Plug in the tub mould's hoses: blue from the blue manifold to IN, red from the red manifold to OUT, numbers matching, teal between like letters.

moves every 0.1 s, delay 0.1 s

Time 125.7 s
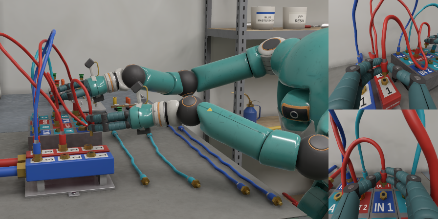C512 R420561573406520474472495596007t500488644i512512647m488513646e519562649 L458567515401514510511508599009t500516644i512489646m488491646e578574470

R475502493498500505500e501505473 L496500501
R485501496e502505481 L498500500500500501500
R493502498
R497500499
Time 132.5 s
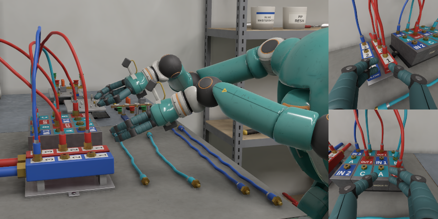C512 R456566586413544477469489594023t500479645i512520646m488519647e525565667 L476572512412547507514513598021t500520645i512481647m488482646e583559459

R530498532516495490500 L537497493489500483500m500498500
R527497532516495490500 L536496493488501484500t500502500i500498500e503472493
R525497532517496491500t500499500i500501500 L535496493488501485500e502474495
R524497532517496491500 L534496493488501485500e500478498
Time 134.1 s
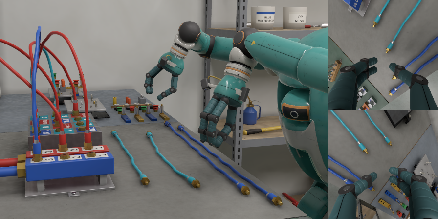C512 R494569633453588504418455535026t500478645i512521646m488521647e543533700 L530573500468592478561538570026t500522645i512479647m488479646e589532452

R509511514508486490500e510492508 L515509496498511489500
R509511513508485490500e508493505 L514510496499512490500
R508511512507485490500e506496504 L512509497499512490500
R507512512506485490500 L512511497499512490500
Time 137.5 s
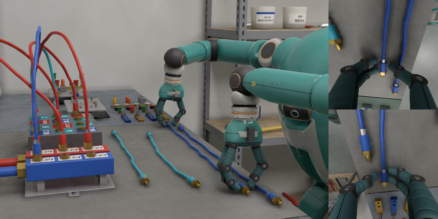C512 R505597648492599513404496474020t500480645i512517646m488517647e548537704 L545598495499599484597505525022t500520645i512480647m488482646e596540449

Rt500505500i500495500m500494500 Lt500497501i500505500m500504500
Rt500505500i500495500m500494500 Lt500497501i500505500m500504500
Rt500502500i500495500m500498500 Lt500496500i500505500m500505500
Rt500499500i500495500m500500499 Li500505500m500505500
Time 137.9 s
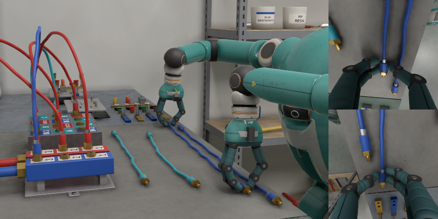C512 R504597648492599513404496474013t500482646i512512647m488512647e548537704 L545598495499599485597505525016t500518645i512484647m488487647e596540449

Rt500506498i500496499m500493498 Lt500496500i500505500m500502500
Rt500521491i500487494m500483493 Lt500501500i500505500m500499500
R499505500t500533482i500478488m500475487 Li500505500
Rt500535479i500475486m500473485 Li500505500
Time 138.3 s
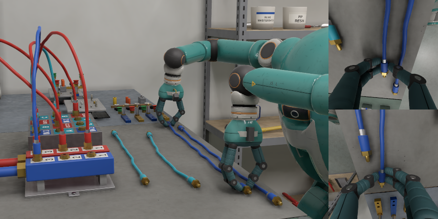C512 R504597648492599513404495474009t500484645i512510646m488510647e548537704 L545598495499599484597505525014t500519645i512487647m488488647e596540449

Rt500533480 Lt500495498i500504498m500505498
Rm500473485 Lt500481492i500514494m500516493
Lt500469484i500523488m500525487
Lt500468482i500525487m500525486
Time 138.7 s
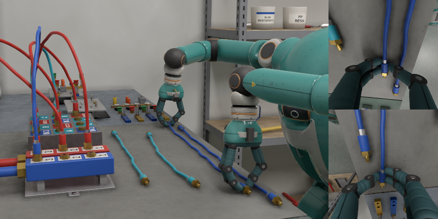C512 R504598648491599513404495474008t500485644i512510646m488510646e548537704 L545598495499599485597505526010t500517643i512489645m488490646e596540449

R499501500 L500505500
R500497499 L500501500
R500492498 L500495501
R500486498t500531482i500477487m500474486 L500488502
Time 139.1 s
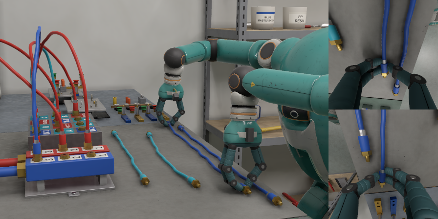C512 R504597648492599513404495474008t500485644i512510646m488510646e548537704 L545598495499599484597505526008t500515643i512490645m488490645e596540449

R501487498t500525487i500481491m500479490 L500487503t500474487i500521490m500521490
Rt500524488i500483491m500480490 Lt500479490i500517492m500517492
R500499499
hold
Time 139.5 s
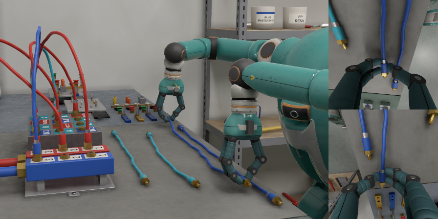C512 R504593648491599513404495474008t500485644i512510646m488510646e548535704 L545594496499599484597505526009t500515643i512489645m488490646e595539449

hold
R499492497499505503500 L497493500500496504500e502493499
R497484495497509507500 L495485500499492507500
R496480493496512509500 L494481501499490509500
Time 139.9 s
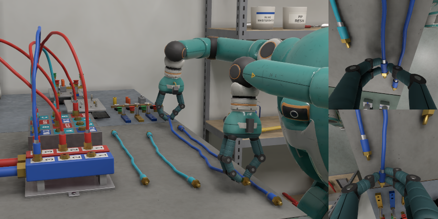C512 R504590647489599512403491479008t500485644i512510646m488510646e548535704 L544592496496599484595509530009t500516643i512489645m488490646e595538449

R495479492496513510500 L493480501499489509500
R493477491495514510500 L491479500499488510500
R493477490495514510500 L490479500499488511500
R493478489495514510500 L490480501500488511500
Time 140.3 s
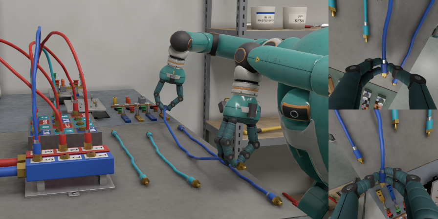C512 R501581643476597509403476500008t500485644i512510646m488510646e548531704 L540583496484597480586523545009t500516643i512489645m488490646e595534449

R493478488494514511500 L489481501501488510500
R493479488493514511500 L488481501501488510500
R492481488493514510500 L488482501501488511500
R491481486493514510500 L487482501502489512500
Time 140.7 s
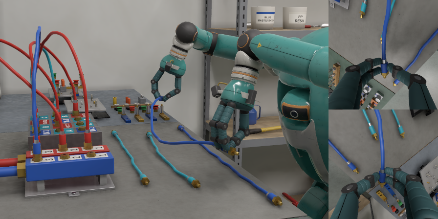C512 R497571638462592507410462523008t500485644i512510646m488510646e546531702 L535574496473594477572535560009t500516643i512489645m488490646e594531450

R490482485492513510500 L486483500503490512500
R489483484491513510500 L485485500504490512500
R489484483491513510500 L483485501504490512500
R488485481490512510500 L482486501505491512500
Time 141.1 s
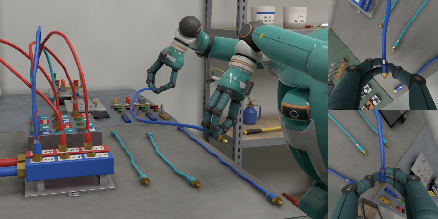C512 R492563631450586505424453545008t500485644i512510646m488510646e541533698 L528567496460589476554544572009t500516643i512489645m488490646e593530450

R486487480489511510500 L480488501506492512500
R485489479488511510500 L479490500507493513500e502500499
R484491477488510509500 L478491500508494514500
R483493476487508509500 L476493500509495514500
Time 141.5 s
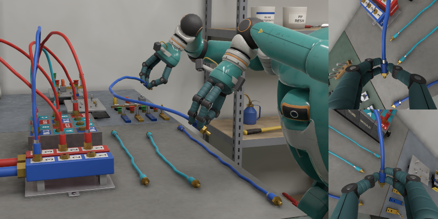C512 R486557622438579501441452565008t500485644i512510646m488510646e534537691 L518562497447582479536545582009t500516643i512489645m488490646e592530451

R482495475486507510500 L474496501510496514500
R481498473485506509500e491513486 L473499501511498514500
R481501472485505509500e492514486 L472501500512499514500
R480502472485504509500 L472503500512500514500t500477489i500519491m500519491
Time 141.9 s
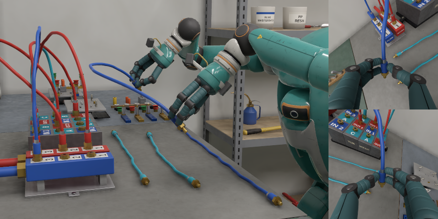C512 R477555610428569492454461580008t500485644i512510646m488510646e528543684 L506560497432572488523537590009t500516643i512489645m488490646e594534450

R479504472484504509500t500527486i500480490m500477489 L472504501512500515500t500474486i500521489m500521489
R478504472484503509500t500524488i500482491m500480490 L470503500512500515500t500471484i500524488m500524488
R477504472485503509500t500527486i500480490m500477489 L470504500512501515500t500470483i500525487m500525487
R475504472486503510500t500525487i500481491m500479489 L469504501511501515500e499523503
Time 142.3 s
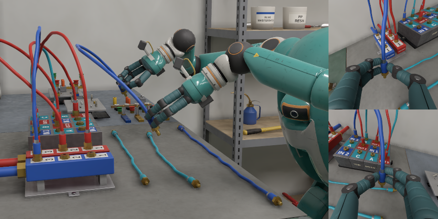C512 R466557596418553481464477591008t500485644i512510646m488510647e525554675 L491561498416554501516523596008t500515643i512489645m488490646e596545449

R472505472486503510500t500528484i500478489m500476487 L467505501511500516500e495525506
R468505473487503510500t500531482i500476487m500474486e496520479 L465505502510500516500e491531509
R463506474488502510500t500532480i500475486m500472484e496518477 L464506502509501516500
R458506477491501511500e497515478 L464507502506501516500
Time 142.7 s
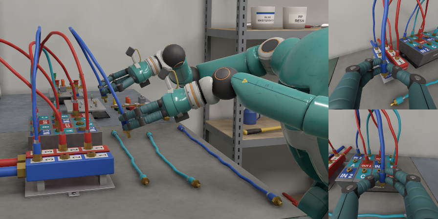C512 R454558585411539476470489595008t500485644i512510646m488510647e523561668 L478563499407536508513512598008t500515643i512489645m488490646e593553452

R454506482495500511500e497511478 L466507503503500515500
R455506486497500510500e497509478 L473507503502500512500
R458505489497500510500e498508479 L479505502501500509500
R467503491497500509500e498506482 L486503502500500506500t500472484i500523488m500523487
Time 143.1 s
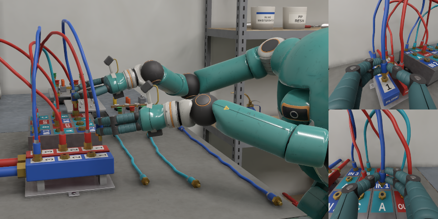C512 R434561577406523475472493596007t500486644i512511646m488510647e522566657 L464566500402517510512509599008t500515643i512489645m488490646e587568460

R476502493498500507500 L492501502t500477489i500519491m500519491
R485501496499500504500 L496500501500499501500t500479490i500517492m500518492
R492500499500500502500t500527485i500478489m500476487 L498499500500499501500
R497500500500500501500t500523489i500482491m500480490
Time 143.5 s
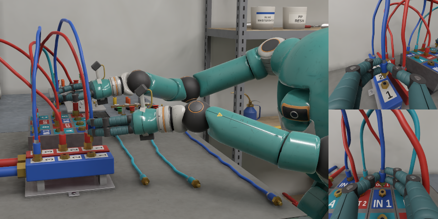C512 R425561575404514474473492596007t500486644i512511646m488510647e521568651 L461566500401512509511510599009t500515644i512489646m488490646e585572463

R499500500 L500500500
hold
hold
R502508501502500499500 L502508500500500499500
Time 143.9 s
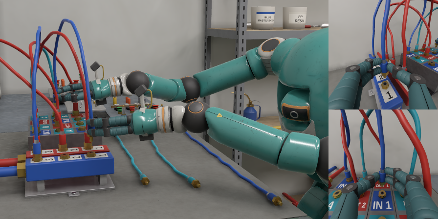C512 R424561575404513474473492596008t500485644i512511646m488510647e521568650 L461566500401512509510510599009t500515644i512489646m488490646e585572464

R503515501504500498500 L504515499499500498500
R501514500 L502514500
R498508499501500500500 L499508500
R497505499 L497505500
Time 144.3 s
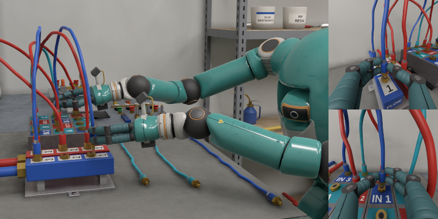C512 R425566575405516475473489596008t500485644i512511646m488510647e522570650 L461571500401514509511511599009t500515644i512489646m488490646e586574464

R497504499 L497504500
R497504499 L497504501
R498504499 L498504500
R499506500t500525487i500481490m500478489 L499506500
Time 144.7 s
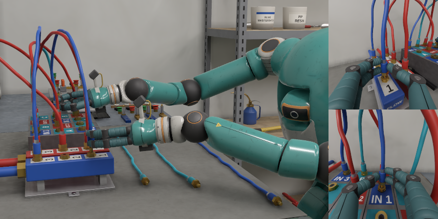C512 R423568574405516474473489596008t500485644i512511646m488510647e522571649 L460573500401514509511511599009t500515644i512489646m488490646e585575465

R499509500t500528485i500478489m500476488 L499508500
Rt500531482i500476487m500473486 Lt500477488i500519491m500519490
R498507500t500532480i500474486m500472484e500498501 Lt500474486i500522489m500522488
Lt500471484i500524488m500524487
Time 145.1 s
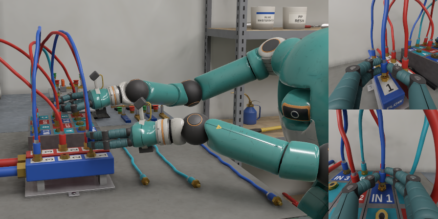C512 R424569574405515474473489596008t500486644i512511646m488510647e522571649 L460574500401513509511511599009t500515644i512489646m488490646e585576466

Lt500470482i500525487m500525486
hold
hold
R498510501501500498500 L499510500
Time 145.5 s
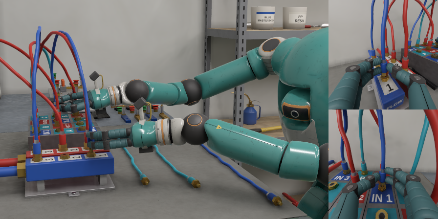C512 R424569574405515474473489596007t500486644i512511646m488510647e522570649 L460574500401513509511511599008t500515643i512489646m488490646e586576466

R499514501e504509498 L499513500500500498500
R498517501e505513495 L499515500
R497517501501501498500e505511495 L498517500500500497500
R497520500501501497500 L498520499
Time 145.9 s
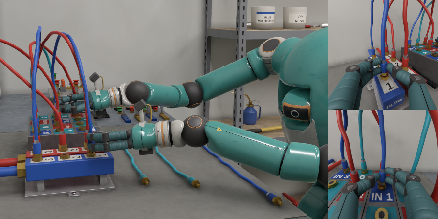C512 R424570574405515474472489595007t500486644i512511646m488510647e523573648 L460575500401513509511511599008t500515643i512489646m488490646e586577467

R496523500 L497523499
R496526501501500496500 L497526500500500496500
R496528501 L496525500
R496525501 L497526500
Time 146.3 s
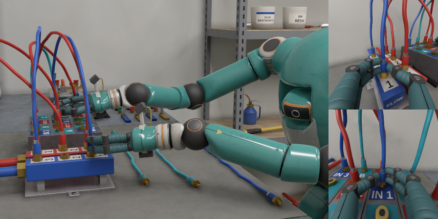C512 R424571574405515474472489595007t500487643i512511646m488511647e524574647 L460576500401512510511512599008t500514643i512489646m488490646e586578467

R496523500 L497524499
R497513501501501497500 L499513499501499496500
R498503501501501498500t500530482i500474486m500472485 L500502499501499497500t500471483e502495494
R499499501t500523488i500482490m500480489 L501498499t500478489i500518491m500518491e501493493
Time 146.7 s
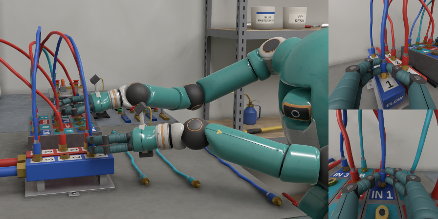C512 R424571574405515474472489595007t500486643i512511646m488511647e524575647 L460576500401513509511511599008t500514643i512489646m488490646e586578467

R499497501500500499500t500507497i500496497m500496496 L501496499500500499500t500493498i500504498m500503498e501494496
Rt500495501i500507500m500507499 Lt500504502i500493500m500492500e501496498
R499497502t500493502i500508501m500508500 Lt500506502i500491501m500490501
Rt500493502i500508501m500509501 Lt500506502i500491501m500490501
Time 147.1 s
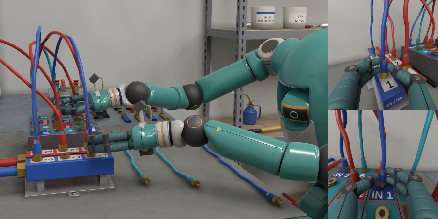C512 R424571574405517474472489595013t500484644i512514646m488514645e523574648 L461575500401514509511511599013t500517645i512486646m488487646e586576465

Rt500495502i500504501m500505501 L500501500i500495501m500495501
Rt500499501i500501500m500504501 Lt500501500i500499500m500499500
Rt500501500
L500502501t500499500
L500503501
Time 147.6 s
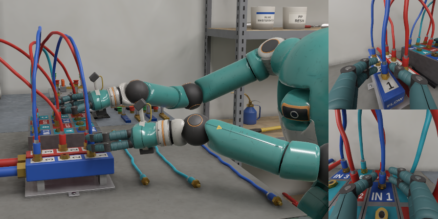C512 R424570574405516475473489596023t500479646i512520647m488519647e523574648 L461575500401514509511511599024t500521646i512480647m488480647e586576465

Rm500502500 L500503501
hold
hold
R512500504501500497500 L504500500500500499500
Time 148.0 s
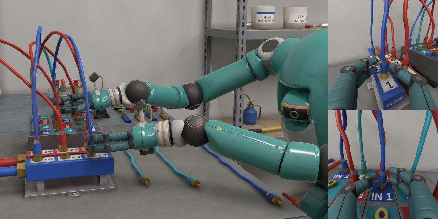C512 R424570574405516475473489596022t500480646i512519647m488519647e523574648 L461575500401514509511511599023t500520646i512480647m488480647e586576466

R525499508502500494500e502497518 L508500500500500498500
R534497512503500492500e502495524 L514498499500500496500
R540496513503500490500m500501500e503495524 L518496498499500493500
R545496513503500489500m500499500e504495523 L525495498498500489500
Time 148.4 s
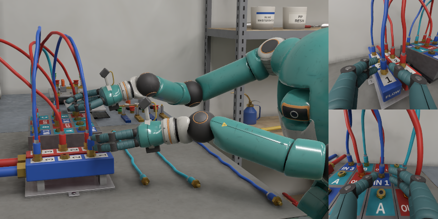C512 R435569578407526476472489595023t500480646i512519647m488521647e524573654 L465575500402519509511510599023t500520646i512480647m488480647e588575463

R547494514504499490500e504493522 L530493498498500487500
R543495515507498490500e501489519 L532494499495500485500
R537495515510498489500 L530494500492500484500
R530495514513498489500 L526495501491500484500
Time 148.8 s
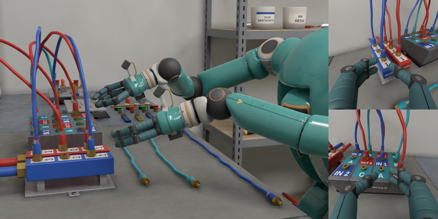C512 R456567585413544478468484593023t500480646i512519647m488520647e525568665 L480572499409541506513516598023t500520646i512480647m488480647e593558453

R525495513514497490500 L523496503490500484500e495467495
R521497512515496491500 L521496503489500484500e491471499
R518497512515496491500t500498500i500502500m500501500 L520496503488500485500t500502500i500499500m500499500
R517497511515496490500 L519497504488500485500
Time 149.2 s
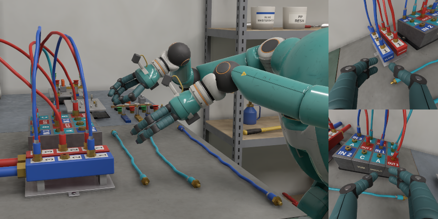C512 R465565590420557484461471587023t500480646i512519647m488520647e524562667 L489570500419559499518526595023t500520646i512480647m488480647e591548452

R516496511515496491500 L518497504488500485500
R515498511515496491500m500501500 L517497505489500486500
R514499511515496491500e495481498 L517498504489500486500
R513499510515494491500e496474503 L516499504489502486500
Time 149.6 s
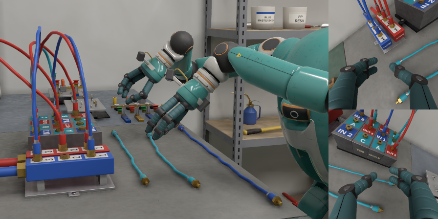C512 R472564595429570494451458577026t500478646i512521647m488521647e521555666 L497569501434574487525538589026t500522646i512479647m488479647e586541454

R512501510514493491500e497469507 L515501504489504485500
R511503510513492490500e499468508 L514503503490505486500
R511504509512490490500e501470508 L514504503492506487500
R510505508511489490500e503472508 L513504503493507487500
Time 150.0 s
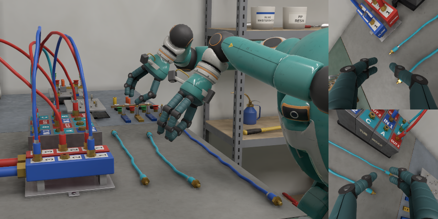C512 R478565600441581502435451558026t500478646i512521647m488521647e520539670 L505570503451584478541545579026t500522646i512479647m488479647e579536458

R510508508511489490500e503479507 L512506503494508487500
R508507508510488490500e502490504 L510506502495509487500
R508509506509487490500e501498502 L510509502496510487500
R507509506508487490500 L509508502497510488500
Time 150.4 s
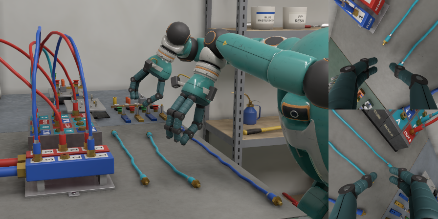C512 R482568603452588506421454540026t500478646i512521647m488521647e521534672 L510573504463590476558542570026t500522646i512479647m488479647e577534460

R506510506508487490500 L508508501497510489500
R506511506507487490500 L508509501498511489500
R506511505507487490500 L507510501499511489500
R505512505506486489500 L507510501499511489500
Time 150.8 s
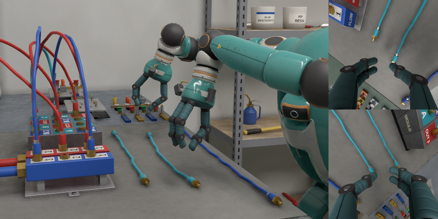C512 R485573606465593508409464518026t500478646i512521647m488521647e522534673 L514577504475594478575533558026t500522646i512479647m488479647e576534461

R505512504506486489500 L506510501500512489500
R504512504506486490500 L506511501500512490500
R504513503505486490500 L505511501500512490500
R504513504504486490500 L505511501501512490500
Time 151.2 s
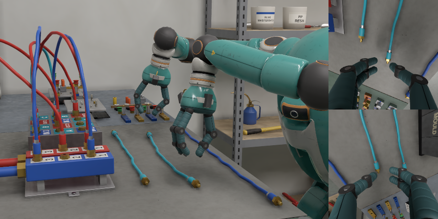C512 R488579608480597510402480492026t500478646i512521647m488521647e521536672 L517582505488598481589519541026t500522646i512479647m488479647e574536462

R503512504504487491500 L504510501501511491500e497497502
R502510502503490492500e499499498 L503509501501509493500e498493501
R502507501502493494500e499495498 L502506500501506494500e499494501
R501504501501496497500e500494500 L502503500501504496500e499497501
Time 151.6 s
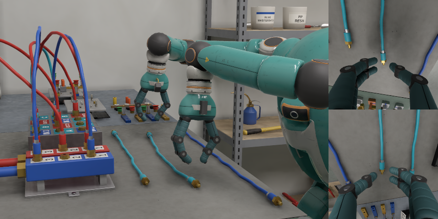C512 R489583609489599512403492477026t500478646i512521647m488521647e521536671 L519585505497599484595508529026t500522646i512479647m488479647e573535462

R500503501501498498500e500495500 L501502501
L500501500
R500500500500499500500 L500500500500500500500
hold
